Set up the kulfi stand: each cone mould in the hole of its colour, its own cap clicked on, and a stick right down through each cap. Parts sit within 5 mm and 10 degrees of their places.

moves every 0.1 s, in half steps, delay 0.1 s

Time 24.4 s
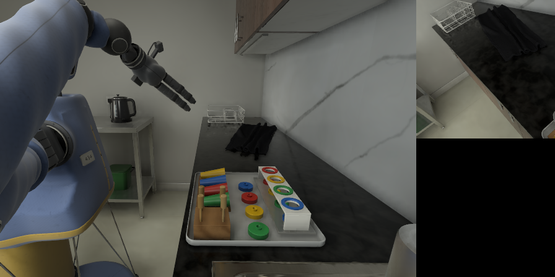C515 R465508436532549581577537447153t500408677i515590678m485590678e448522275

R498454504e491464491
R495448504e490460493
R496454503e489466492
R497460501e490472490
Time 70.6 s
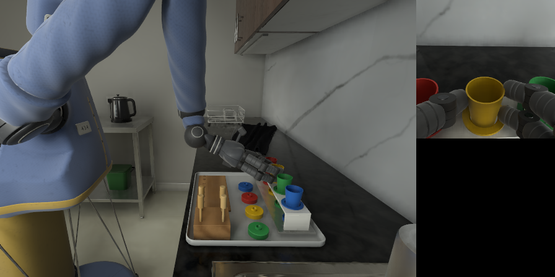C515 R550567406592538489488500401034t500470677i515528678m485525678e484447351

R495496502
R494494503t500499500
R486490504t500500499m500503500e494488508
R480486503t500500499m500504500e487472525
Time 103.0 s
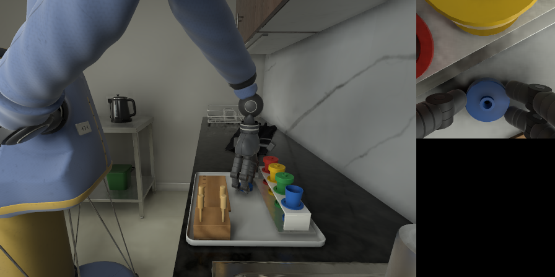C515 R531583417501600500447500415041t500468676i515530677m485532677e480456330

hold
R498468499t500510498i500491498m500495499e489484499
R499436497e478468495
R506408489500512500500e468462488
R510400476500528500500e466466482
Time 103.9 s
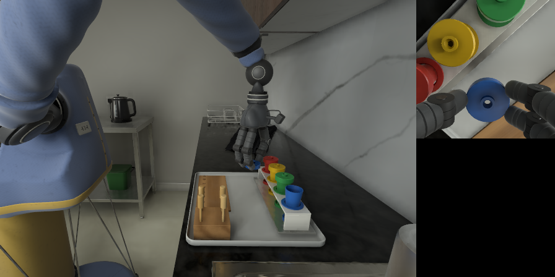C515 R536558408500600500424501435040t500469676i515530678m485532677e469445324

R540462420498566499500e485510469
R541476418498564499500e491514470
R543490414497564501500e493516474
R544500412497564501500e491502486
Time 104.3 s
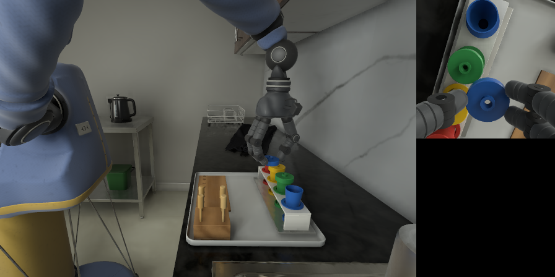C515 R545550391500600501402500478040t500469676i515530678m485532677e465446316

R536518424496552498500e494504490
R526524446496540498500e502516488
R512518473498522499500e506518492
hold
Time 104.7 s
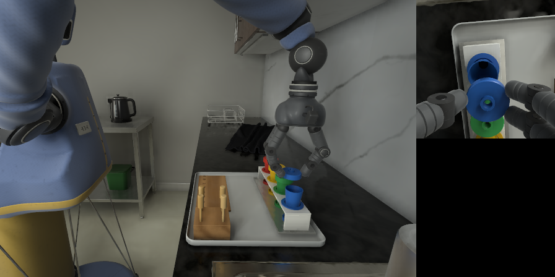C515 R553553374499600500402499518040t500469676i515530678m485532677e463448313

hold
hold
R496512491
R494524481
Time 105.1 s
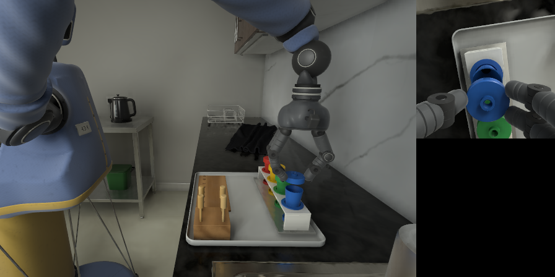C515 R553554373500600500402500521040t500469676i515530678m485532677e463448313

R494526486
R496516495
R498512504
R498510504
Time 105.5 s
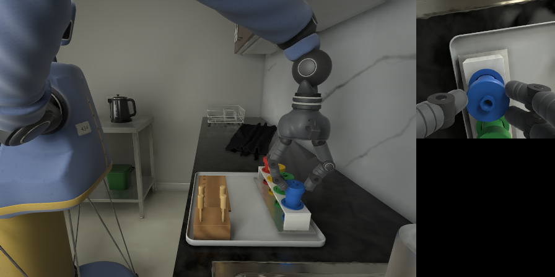C515 R553558370500600500402500521040t500469676i515530678m485532677e463451310

R496512503
R497510501
R497506501
hold
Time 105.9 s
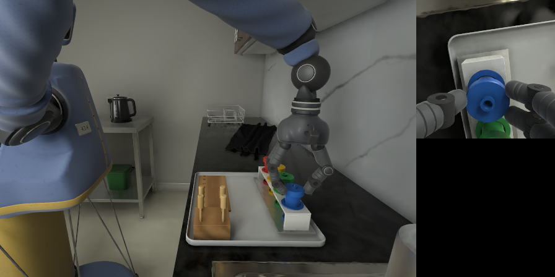C515 R553561370500600500402500521040t500469676i515530678m485532677e464453310

hold
R497500501t500505499i500495499m500497500
R497498501t500501500i500500501m500499500
R496498503t500498500i500501500m500502500
Rt500497500i500503500m500503500
Rt500496500i500504500m500504500
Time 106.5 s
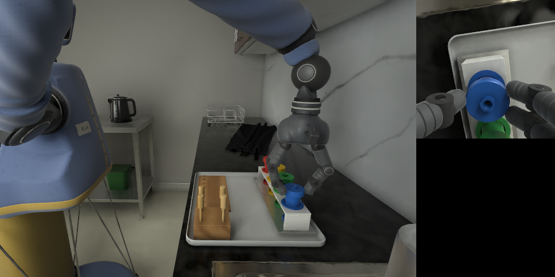C515 R553561370500600500402500521043t500467676i515531678m485533678e464453310

Rt500494500i500507500m500506500
Ri500505500m500503500
hold
R497492501t500504500i500496500m500497501
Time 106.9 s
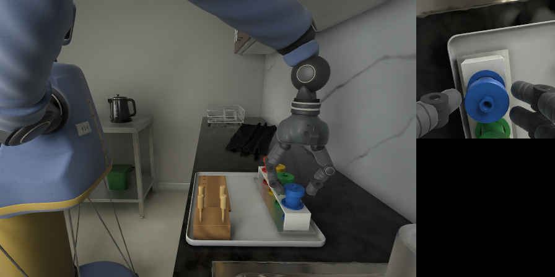C515 R553561370500600500402500521055t500461676i515538678m485538678e464453310

R488474501503504499500t500512500i500488500m500489500
R475454500505510498500i500488500m500489500
R445452498512520499500t500512500i500488500m500488500e454500451
R419462495515528501500t500505500i500495500m500490500
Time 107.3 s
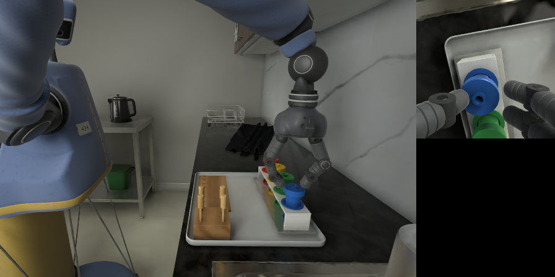C515 R549555370501600503403500526035t500471676i515527678m485529678e461452307

R406476493519530503500t500505500i500495500m500496500
R408486494521532502500t500501500i500499500
R412490496521532502500t500507498i500495499m500497499e427556411
R413492497520532504500t500501500i500498500m500498500e422558416
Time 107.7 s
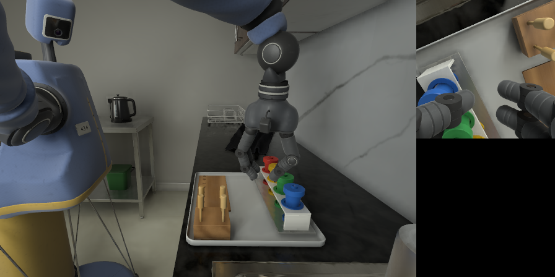C515 R530551369503599516412495547024t500477676i515522678m485523678e446458289

R413494497519532503500t500506499i500495499m500496499e423568419
R412496496519532503500t500498501i500500501m500499500e419580418
R406498493520532504500e411588421
R405502495520532504500t500497501m500500501e408596426
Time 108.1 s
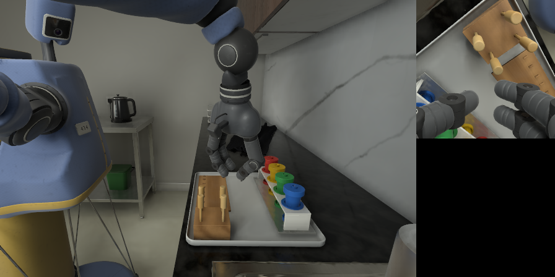C515 R512550368507595529425486565018t500480676i515519678m485520677e428471271

R416510496519528503500i500501500e417596438
R430520499514522503500
R459516501508512502500
hold
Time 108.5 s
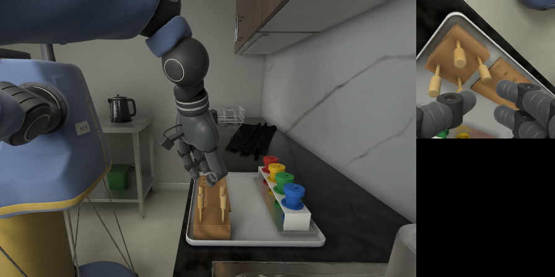C515 R496553367513591538439477576020t500478677i515521678m485520678e411490258

R498498504
hold
hold
hold
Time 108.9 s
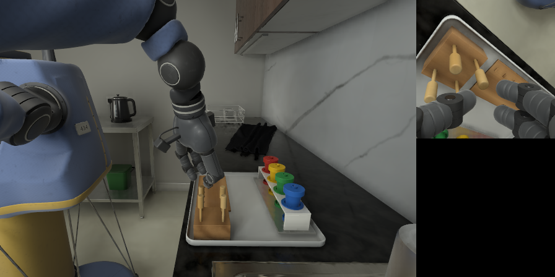C515 R495554367512591539439476576020t500478677i515521678m485520678e410492258

R500518504
R502536508
R501540507
R498526504
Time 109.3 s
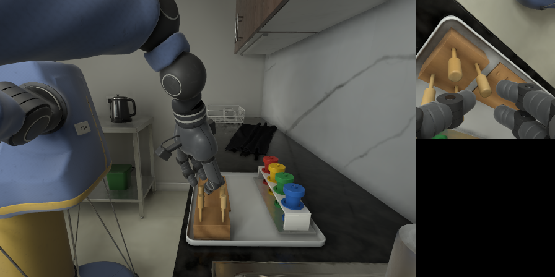C515 R496559368512591539439476576020t500478677i515521678m485520678e411493258

R496512503
hold
hold
Rt500504500i500495500m500495500
Rt500505500i500494500
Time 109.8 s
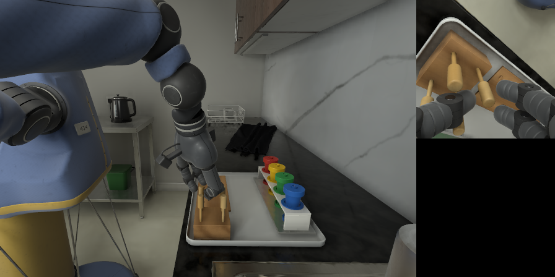C515 R496562368512591539439476576020t500478677i515521678m485520678e411495257

Rt500505500m500495500
Rt500505500i500494500m500494500
Rt500505500i500494500m500495500
Rt500505500i500494500m500494500
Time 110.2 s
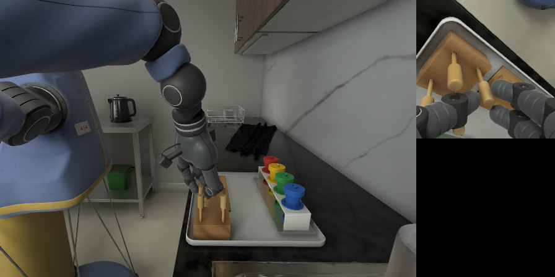C515 R496562368512591539439476576009t500483677i515515678m485515678e411495257

Rt500499500i500499499m500494500
Rt500503499i500496498m500499499
Rt500506497i500494497m500498498
hold
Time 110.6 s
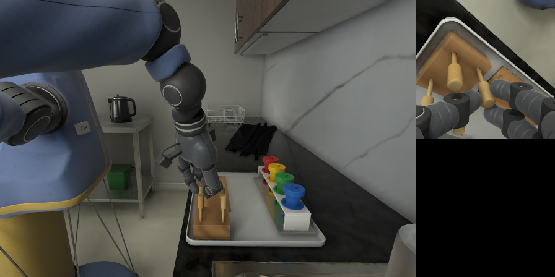C515 R496562368512591539439476576005t500484677i515514679m485509678e411495257

Ri500493498
hold
hold
R499476502
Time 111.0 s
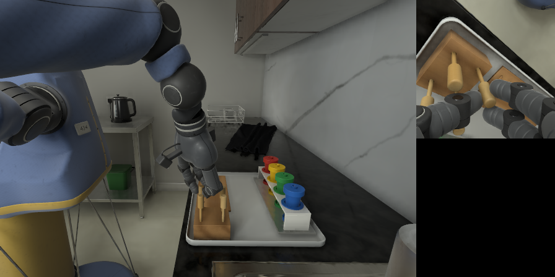C515 R496562368512591539439476576003t500486676i515514679m485508677e411495257

R500452504
R505438512500504500500e502474505
R518438521500508500500e511460513
R539446541500516500500e533446524
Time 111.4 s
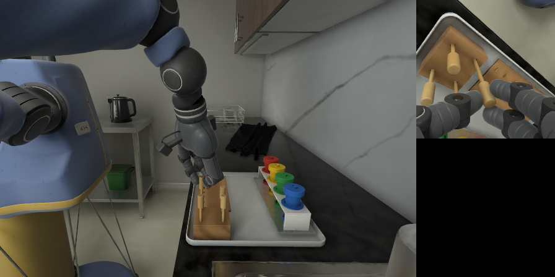C515 R497554369513591539440476576002t500486676i515513679m485508677e411491258

R558458560500522500500e553434537
R569468571500526500500e563432547
R568474572500526500500e562438549
R570476573501528498500e565444553
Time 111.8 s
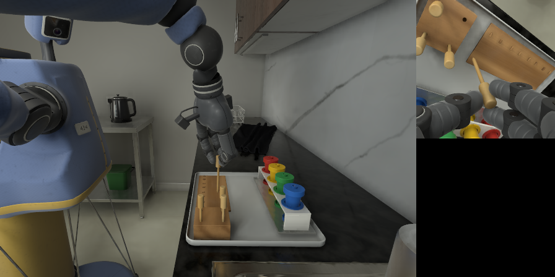C515 R506546378517591537450476583002t500486676i515513679m485508677e422476267

R570476573501530498500e565446557
R570478573501530498500e565450562
R572478574501530498500e566454567
R570480573501530498500e567458570
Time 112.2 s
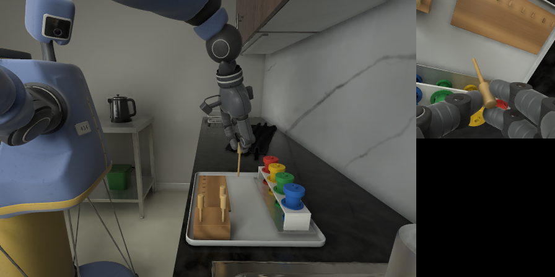C515 R524541395524592532470476592002t500486676i515513679m485508677e437462281

R570480573500530496500e565460573
R572480574499528497500e566462580
R570480573501526498500e562468583
R561484564501522498500e553476571
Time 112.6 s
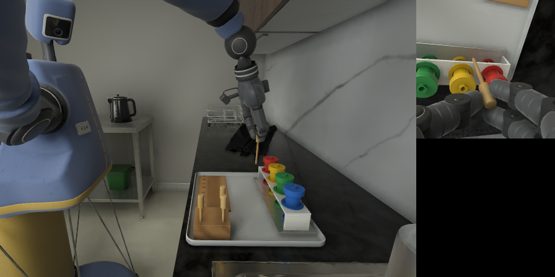C515 R539537410531592526490476597002t500486676i515513679m485508677e452452298

R546486549499516497500e541484556
R524492527499508497500t500504499m500499500e523496530
R508496511e508504506
Re501506494
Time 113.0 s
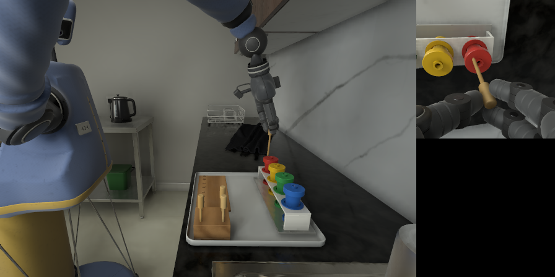C515 R550535420534592522502476597002t500487676i515513679m485508677e461447311

R497496501501500498500
R498498504
R507498508501502498500
R516500513
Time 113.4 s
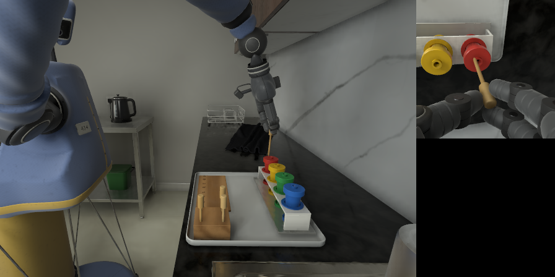C515 R550535421534591522502476597001t500486677i515513679m485508677e461447311

R512504511503504499500
R505508507
R499508502
R497508501
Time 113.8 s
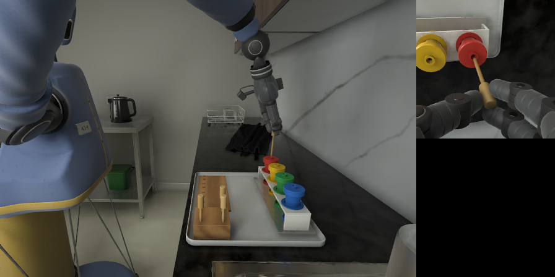C515 R553536422535591523504474597001t500487677i515513679m485508677e463448312

R497512501
R498518504
R498532504e510514498
R499546502e513520498
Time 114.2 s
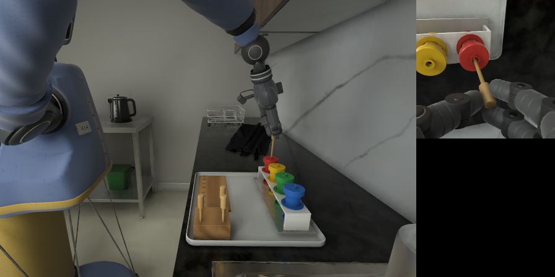C515 R553538422535591523504474597001t500487677i515513679m485508677e464450312

R497554501e516528495
R497556501500502500500e517532493
R496544503e514526496
R496528503
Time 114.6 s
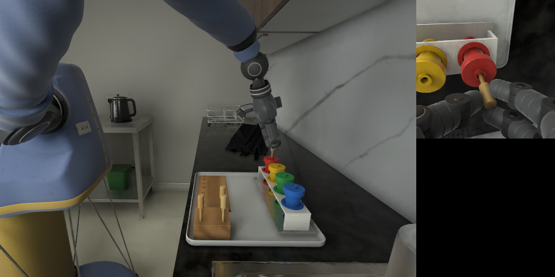C515 R553550422535591523504474597001t500487677i515513679m485508677e467454312

R496512503m500498499
hold
hold
hold
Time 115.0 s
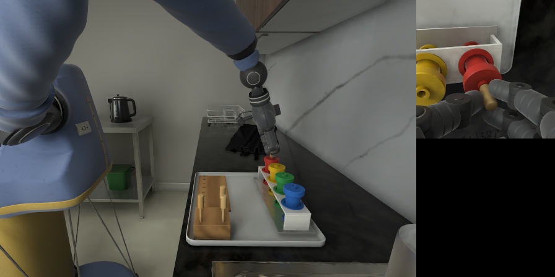C515 R553555422535591522505474597000t500487676i515512679m485507677e468456312

hold
hold
R499498502
hold
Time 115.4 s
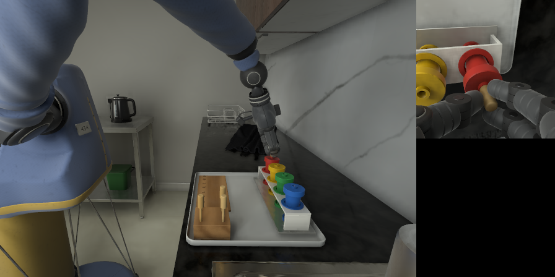C515 R553555422535591522505474597000t500487676i515511678m485507677e468456312

hold
R499500502t500502499i500498499m500499499
Rt500501500i500500501m500499500
R499500502t500498500i500502500m500502500
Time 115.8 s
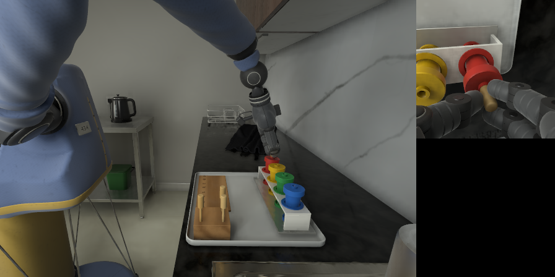C515 R553555422535591522505474597000t500487676i515511678m485508677e468456312

Rt500497500i500503500m500503500
Rt500496500i500503499m500504500
Rt500492500i500508500m500510501
Rt500494500i500507499m500510501
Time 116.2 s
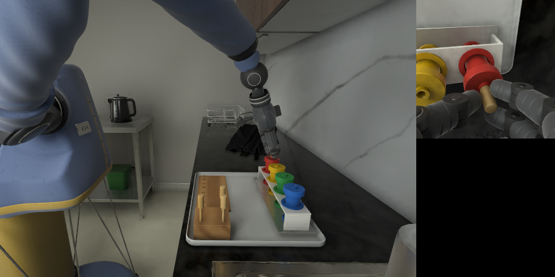C515 R554555422535591522505474597006t500484677i515514679m485510677e468456312

hold
Ri500502500
R496496503
hold
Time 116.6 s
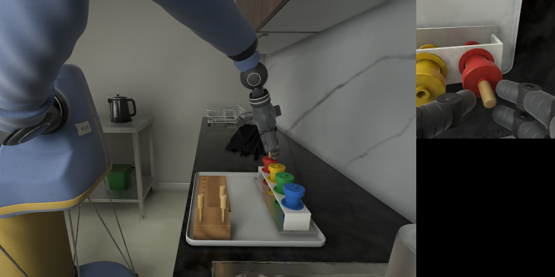C515 R553555422536591522505474597021t500478677i515521678m485520678e468456312

Ri500499500
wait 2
R492474498
R482452488
R460448465e458488460
R441464441e442498438
